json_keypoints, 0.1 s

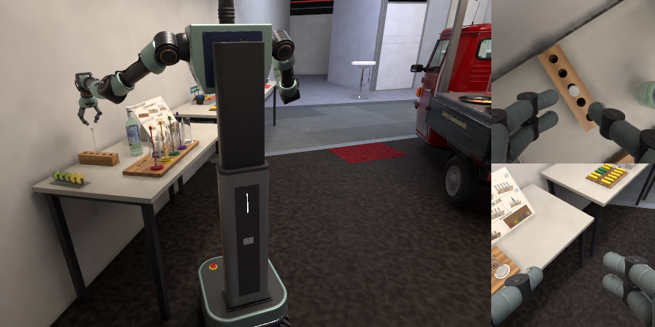R 580 -259 1298, 75 18 -64, 23 -97 0, 57, tips 0 -38 145, 12 37 146, -12 36 146. L 562 659 1055, 29 12 -95, 41 -91 1, 28, tips 0 23 146, 12 -22 147, -12 -22 147. Base. Camera -1189 306 1430, 89 -26 -38, -29 -96 -2
{"right": {"points": [490.6, -280.5, 1374.8, 571.2, -221.7, 1297.7, 588.8, -297.1, 1297.5], "thumb": [0.0, -38.0, 145.1], "index": [11.5, 36.7, 146.2], "middle": [-11.5, 36.5, 146.0]}, "left": {"points": [527.7, 644.1, 1169.6, 571.9, 636.8, 1055.7, 552.0, 680.4, 1055.3], "thumb": [0.0, 23.1, 145.9], "index": [11.5, -22.1, 146.9], "middle": [-11.5, -21.8, 146.7]}, "base": [0.0, 0.0, 0.000]}

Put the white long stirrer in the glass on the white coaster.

{"right": {"points": [490.7, -280.3, 1374.9, 571.3, -221.5, 1297.7, 588.9, -297.1, 1297.6], "thumb": [0.0, -38.3, 145.1], "index": [11.5, 37.0, 146.2], "middle": [-11.5, 36.8, 146.0]}, "left": {"points": [528.4, 643.9, 1166.3, 572.6, 637.1, 1052.5, 552.9, 680.4, 1052.2], "thumb": [0.0, 23.2, 145.9], "index": [11.5, -22.2, 146.9], "middle": [-11.5, -21.6, 146.6]}, "base": [-0.1, 0.0, 0.000]}
